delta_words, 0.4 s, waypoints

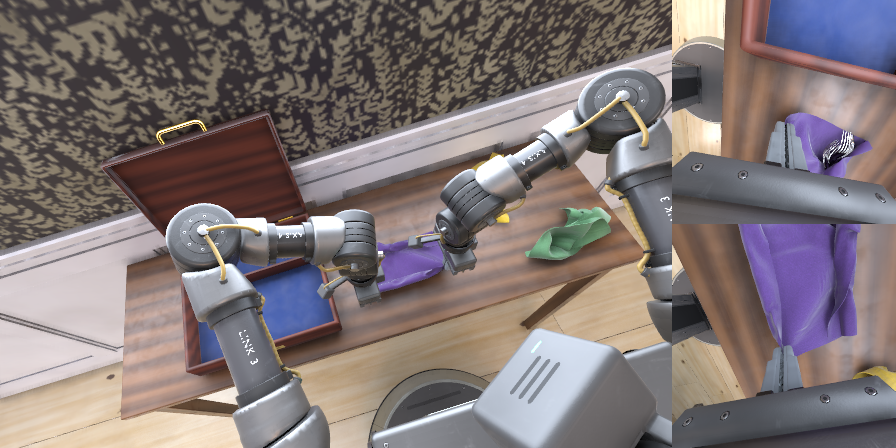R 148 830 345, 0 100 0, -26 0 97, 2. L -51 830 285, 0 100 1, -25 -1 97, 2. Base. Camera 883, -13 86 49, 99 15 0

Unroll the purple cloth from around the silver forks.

R right 5 down 25 near 19 tipaway 0 close 1 L right 5 down 24 near 22 tipaway 0 close 2
